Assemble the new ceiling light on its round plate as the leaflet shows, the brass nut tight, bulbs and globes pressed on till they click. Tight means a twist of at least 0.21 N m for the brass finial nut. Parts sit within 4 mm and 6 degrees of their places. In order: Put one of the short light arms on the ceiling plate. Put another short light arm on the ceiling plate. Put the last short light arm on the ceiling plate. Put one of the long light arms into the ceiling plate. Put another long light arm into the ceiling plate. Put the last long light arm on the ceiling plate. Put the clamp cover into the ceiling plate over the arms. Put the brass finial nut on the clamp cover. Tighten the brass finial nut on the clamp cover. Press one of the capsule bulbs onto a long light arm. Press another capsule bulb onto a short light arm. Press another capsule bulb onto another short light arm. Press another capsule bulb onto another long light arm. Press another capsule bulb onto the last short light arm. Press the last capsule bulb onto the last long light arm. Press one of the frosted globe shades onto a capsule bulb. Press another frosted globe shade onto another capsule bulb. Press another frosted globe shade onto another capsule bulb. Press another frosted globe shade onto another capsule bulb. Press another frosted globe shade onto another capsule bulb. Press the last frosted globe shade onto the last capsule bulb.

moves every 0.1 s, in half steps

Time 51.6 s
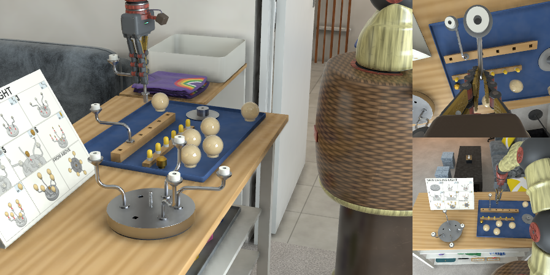C521 R457632705504600499549499587008e535498689

R509466375499518502500
R510476373499520502500
R510482373499520502500
R510486371499520502500
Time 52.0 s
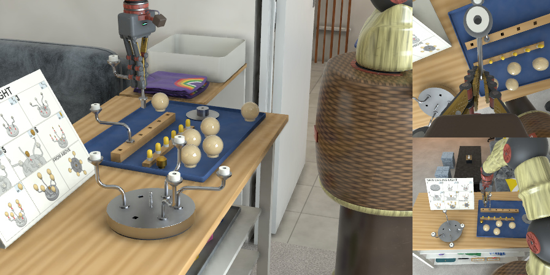C521 R459627678502600499561499579008e539491674

R510488373499522502500
R510488373499522502500
R511492374500520500500
R511496376499520502500
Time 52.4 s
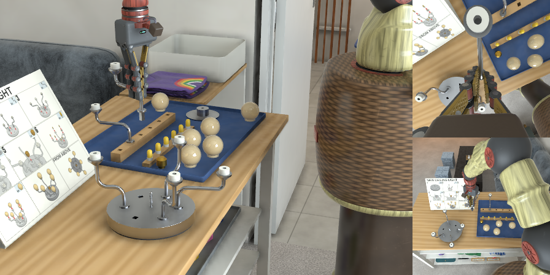C521 R461626649501600500573499568008e541489660

R508500377499520502500
R508512377499520502500
R509526381499518502500
R508550398498516501500
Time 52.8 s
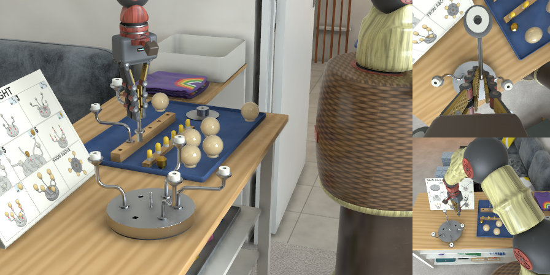C521 R462631622500600501582499557008e540492646

R506572418498514501500
R506594452499512502500
R503602482499510502500
R502586499498506501500
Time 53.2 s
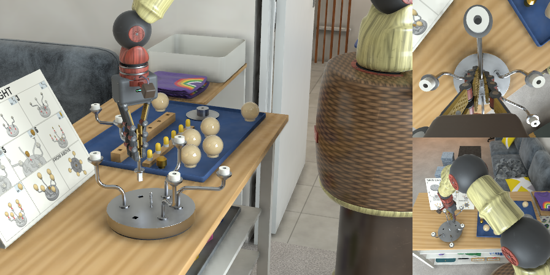C521 R463651613501600501587499550008e533505638

R503560505498504501500
R503528505499502502500
hold
hold
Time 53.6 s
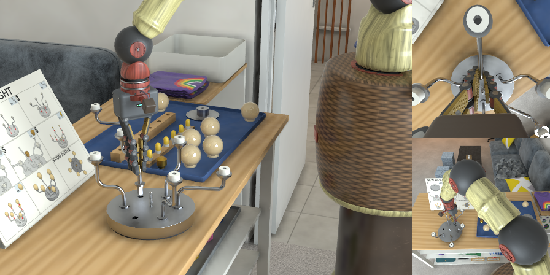C521 R463657613500600500587500549008e531510637

hold
hold
hold
R500496506
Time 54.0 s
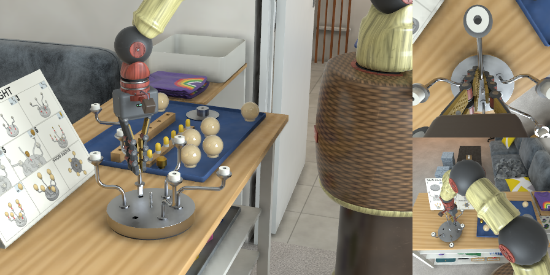C521 R463657613500600500587500549008e531510637

hold
R503496505
hold
hold
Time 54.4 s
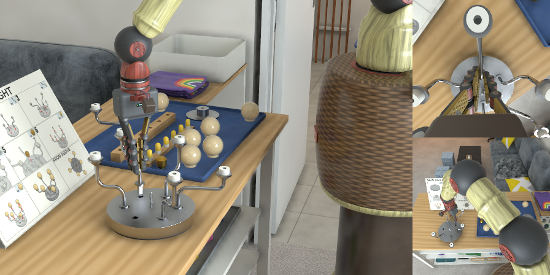C521 R463657613500600500587500549008e530510637

R503500503
R503506503
R503510503
R502508501
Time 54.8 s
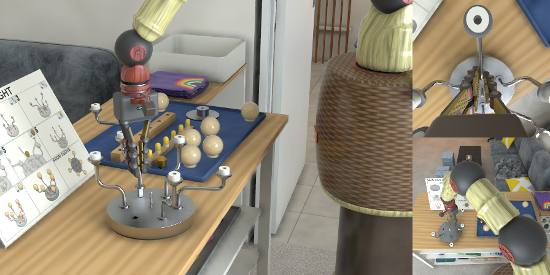C521 R463660614500600500587500549008e530511637

R502510501
R503512503
R503518503
R501518502
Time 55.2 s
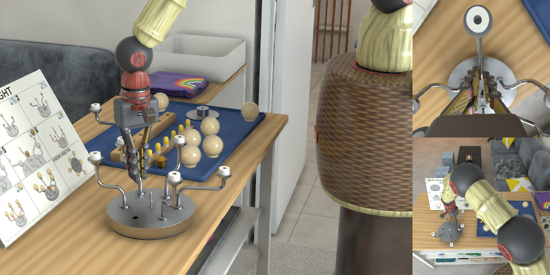C521 R463663613500600500587500549008e529514636

R501514502
R501508502
R503502503
R503500503
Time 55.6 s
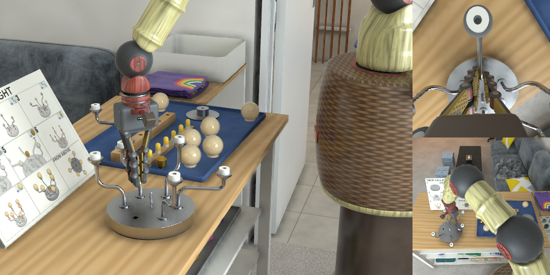C521 R463665613500600500587500549008e528515636

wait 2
R503500503502500501518
R503498503
hold
R503494503
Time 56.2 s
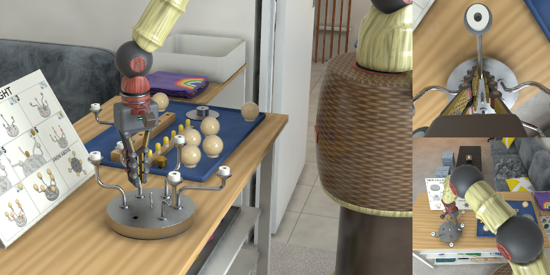C521 R463665614500600500587500549012e528516636

R504474501
R503446503
R502416507500494500500
R499400518498488499500
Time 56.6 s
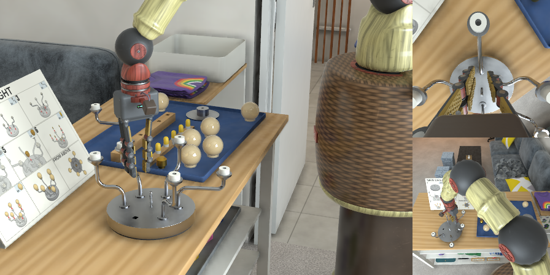C521 R463656614500600501586500550026e531508637

R492404546498484499500
R489422576499482498500
R484450600499478498500
R480472613499474498500
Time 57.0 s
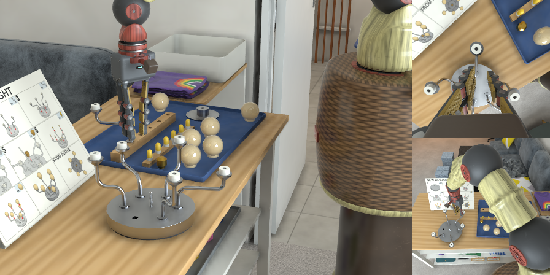C521 R460639629500600499578501562026e536498648

R481490618499472498500
R481498618499472498500
R481508616499472498500
R481512616500472500500
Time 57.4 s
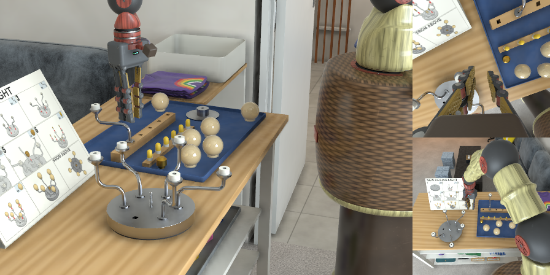C521 R455639654503600497564500577026e532499661

R483516618500472500500
R483514618501472498500
R481514618501474498500
R482516614501478498500
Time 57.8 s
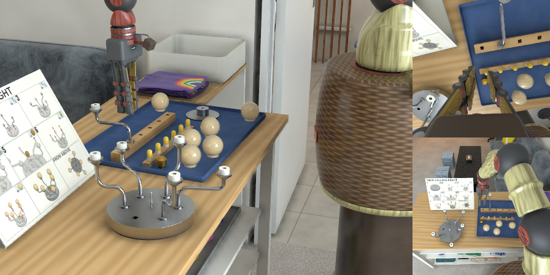C521 R451643680505600497546500589026e528505675

R484520602500482500500
R487526582500486500500
R494534546502492501500
R499536516
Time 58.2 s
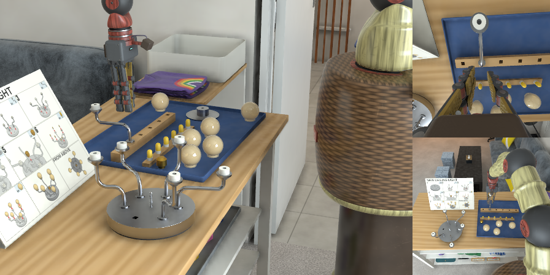C521 R447650698506600497536501593026e524513684

R502520499
R503504497
hold
hold
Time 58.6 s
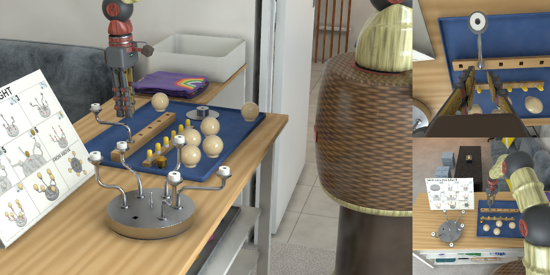C521 R447653698505600498536500593026e523515685

hold
hold
hold
R503496497
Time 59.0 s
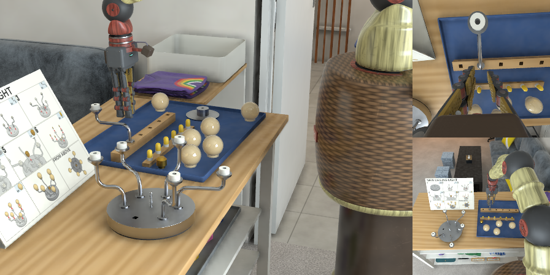C521 R447653698505600498536500593026e523515685

hold
hold
hold
R498520501
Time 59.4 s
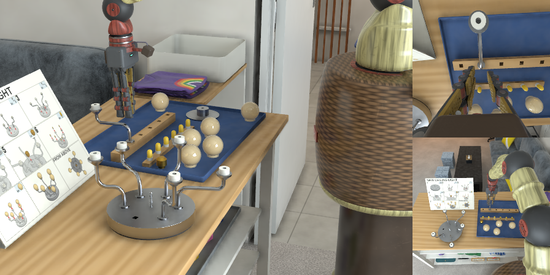C521 R447653697505600498536500593026e523515684

R493544502
R498556501
R500546500
R504524499
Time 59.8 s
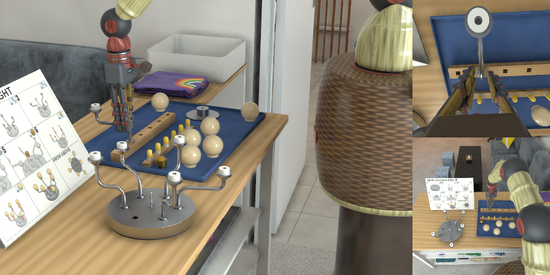C521 R446664698506600498536500593026e519523685

R504504499
hold
hold
R502498501500500500474
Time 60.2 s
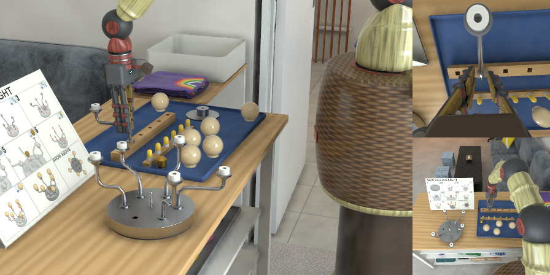C521 R447664698505600498536500593026e519523685

Re482510503
R502498501
hold
hold
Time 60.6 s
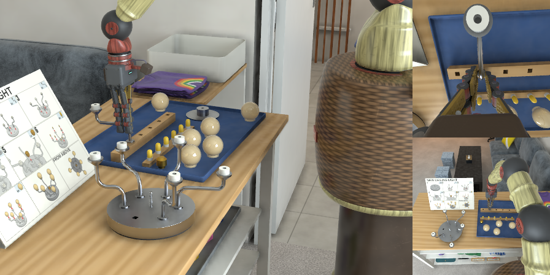C521 R446665698506600498536500593011e519523685

hold
hold
R502492501
R502474501
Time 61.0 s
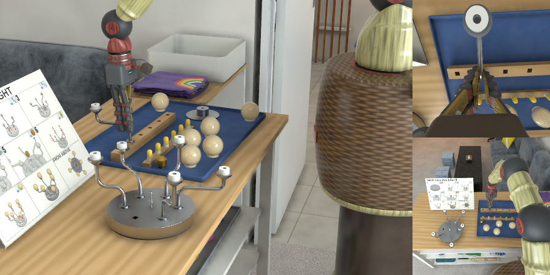C521 R446664698506600498536500593008e519523685

R500450500
R498424499500496500500
R498408493500490500500
R501400469499482502500
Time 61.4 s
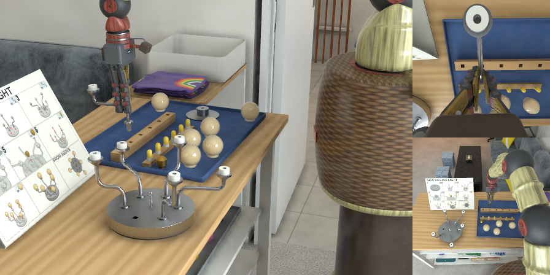C521 R446648697505600498532500595008e523514684

R508402440500476500500
R512416412502472501500
R515434390502468501500
R519454378500464500500
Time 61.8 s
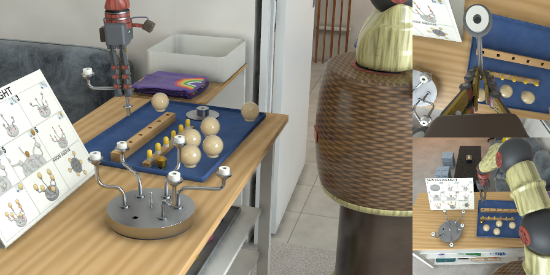C521 R448632676504600501509499600008e530500673

R519466376498462501500
R521478377498460501500
R521484377498458501500
R522486375498458501500
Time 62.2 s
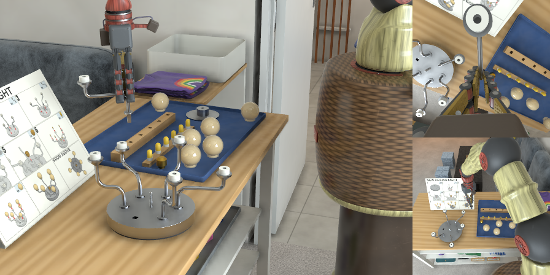C521 R452628649503600501479499598008e534495659

R524488375498458501500
R524488375498456501500
R521490377497456503500
R521494377497458503500
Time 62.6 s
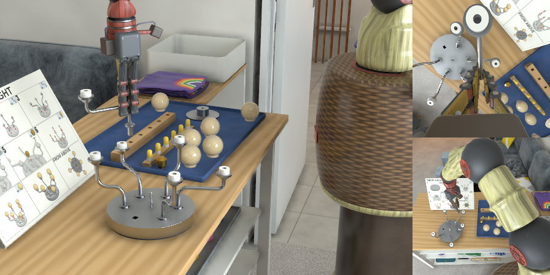C521 R457626621501600502448499585008e538494645

R523500377498460501500
R520512379498462501500
R519528382496464501500
R518550399496466501500
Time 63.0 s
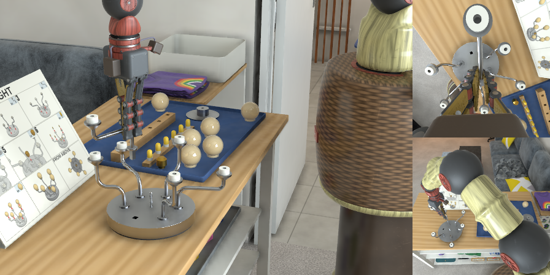C521 R461631594501600501426500567008e539498632

R514570419498470501500
R511592451498474501500
R506602481495480503500
R502588499495488503500
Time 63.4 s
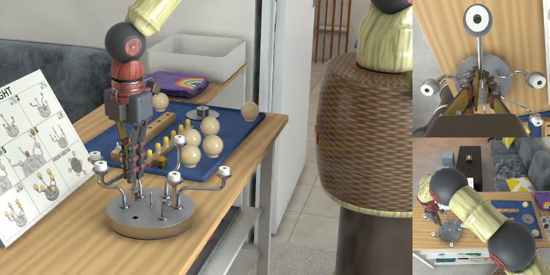C521 R463652584500600500415500553008e534511623

R500560506498494501500
R500528506
Re488512492
hold
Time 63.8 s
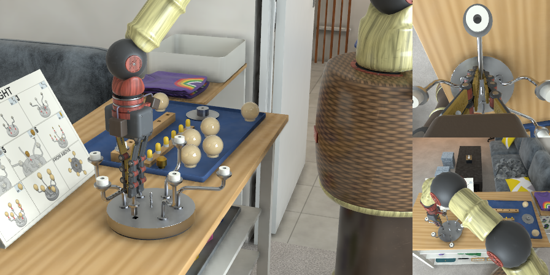C521 R463657584500600500414500551008e531516621

hold
hold
hold
R503496505
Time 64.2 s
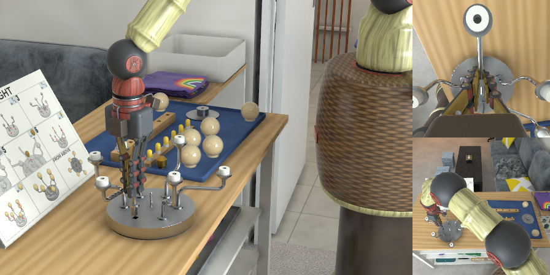C521 R463658584500600500414500551008e531516621

hold
hold
R501494502
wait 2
R503500503499498502500
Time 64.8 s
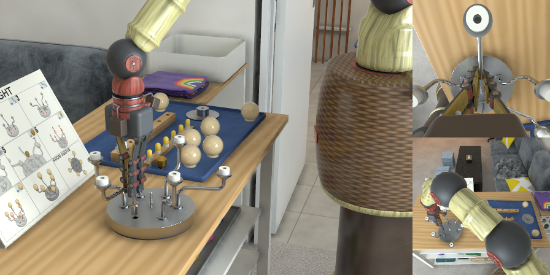C521 R462657585500600500414500551008e531516622

R505504506
R505508504
R501508502498500499500
R501510502
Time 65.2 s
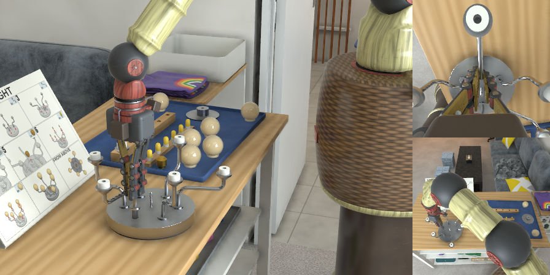C521 R463660585500600499414500551008e531517621

R501512502
R501516502
R501516502
R501514502
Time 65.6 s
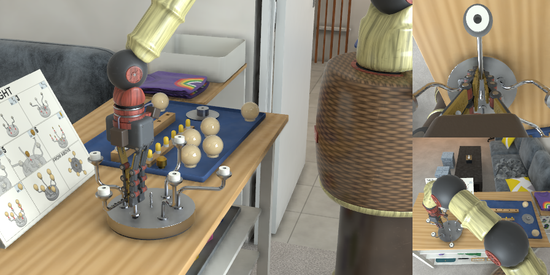C521 R463664585500600499414501551008e529520621

R501510502
hold
hold
R501498502499500502540
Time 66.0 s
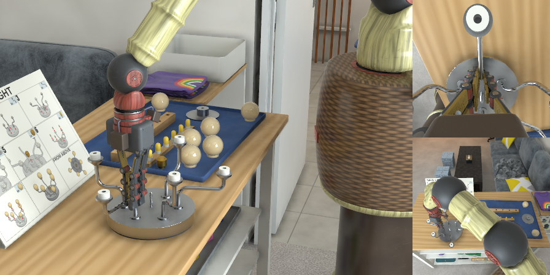C521 R463665585500600499414501551008e529521621

R501498502500500500540
R501498502500500500540
R501494502499500502540
R501472502499500502540
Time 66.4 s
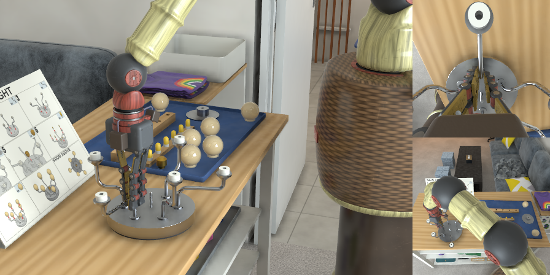C521 R462665585500600499414501551013e529521621

R505446504499500502540
R506414508499504502535
R509398519502508501500
R511400547501510498500
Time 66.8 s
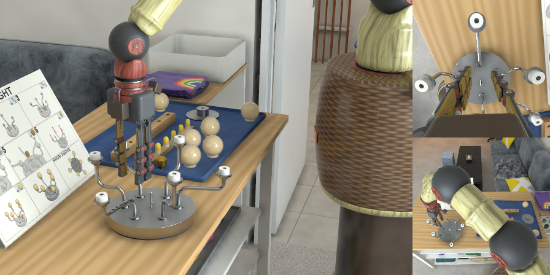C521 R463647588499600499416500554047e534509624

R516418576501512498500
R520442600501514498500
R524462614501516498500
R526478621501520498500
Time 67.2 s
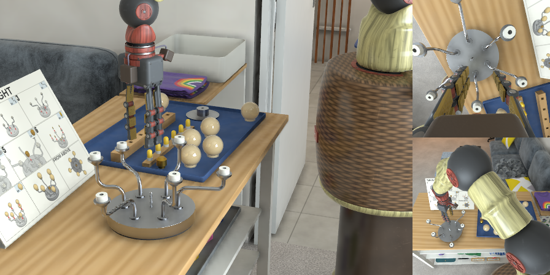C521 R468636610500600498422501563052e540496637

R528488621502520499500
R526496621502520499500
R527504623502522499500
R526506625502522501500
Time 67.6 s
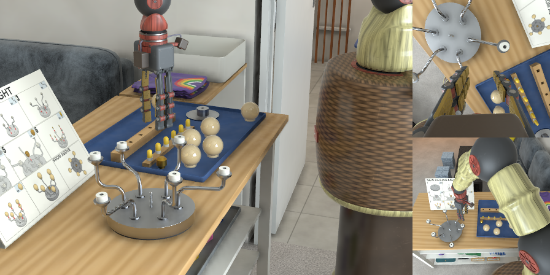C521 R472636636499600499434500575052e543490650

R527506623502522501500
R525504623501524498500
R525506623501524498500
R525506623502524501500
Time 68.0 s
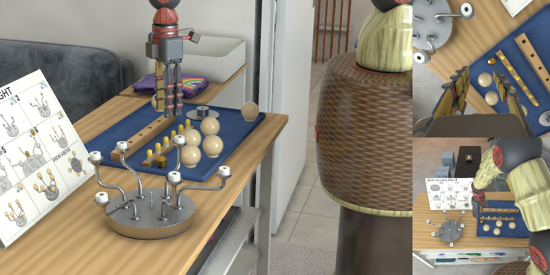C521 R477638663500600498448501585052e545487664

R528506621502526501500
R526504621502526499500
R525506623502524499500
R525506623502524499500
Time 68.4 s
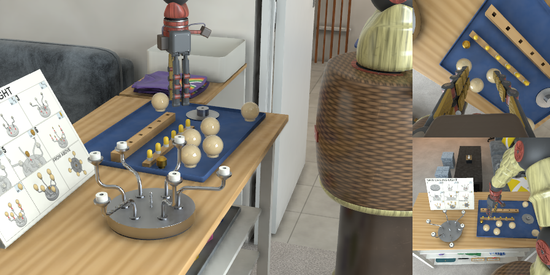C521 R483639689500600499465501594052e546487677

R525506623502524501500
R525506623502524501500
R526506621502524499500
R524506620502524499500
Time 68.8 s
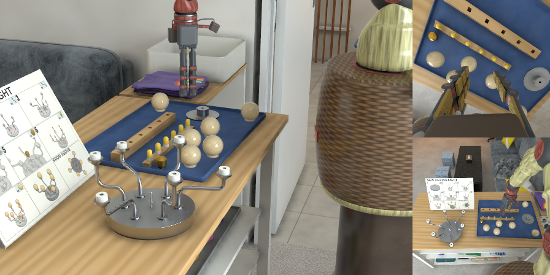C521 R488641716500600499482501598052e548489692

R524506620502522501500
R526506621502522501500
R524508620502520499500
R524514618502520499500
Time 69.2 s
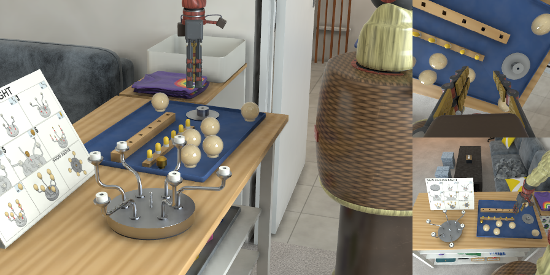C521 R493644742500600499498501600052e550493706

R523522616502518499500
R522536611502516501500
R520550605504516501500
R518568583504514499500
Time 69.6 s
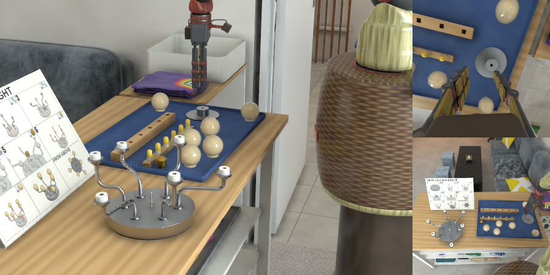C521 R497653766500600499511501599052e551502721

R512580556502510499500
R506574527502506501500
R502554507504504501500
R502526499
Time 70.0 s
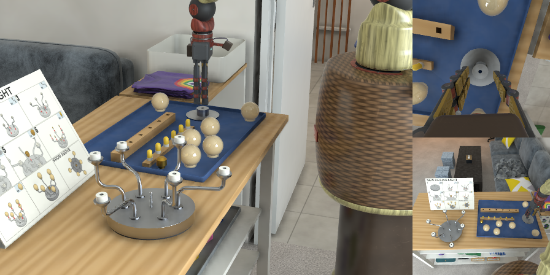C521 R498667772501600499515501599052e547515729

R501506496
hold
hold
hold
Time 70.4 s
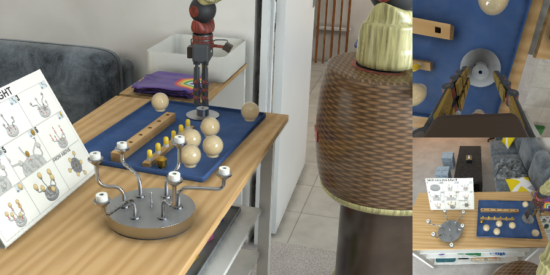C521 R498668772500600500515500599052e547516729

hold
R501496496
R502496494
hold
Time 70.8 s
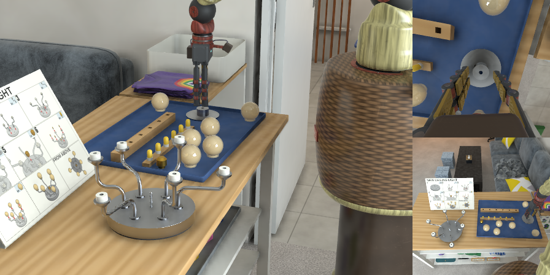C521 R498668772500600500515500599052e547516729

hold
hold
R503510497499470502500
R503524497499444502500
R503530497500450500500
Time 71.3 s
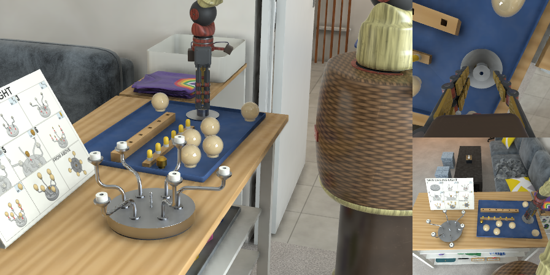C521 R498671771500600500495500600052e546518730

R502526499500470500500
R503516497500486500500
hold
hold
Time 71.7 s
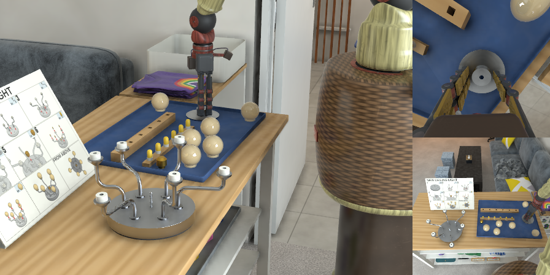C521 R498676771500600500480500598052e545521731

hold
hold
hold
R500498500500500500473
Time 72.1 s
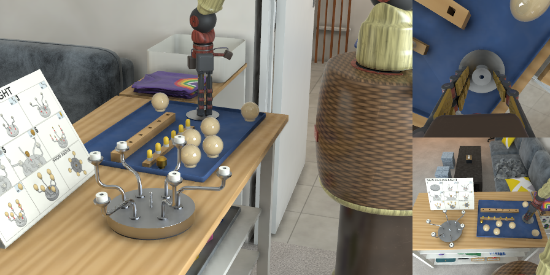C521 R498675771500600500480500598052e545521731

hold
hold
hold
hold
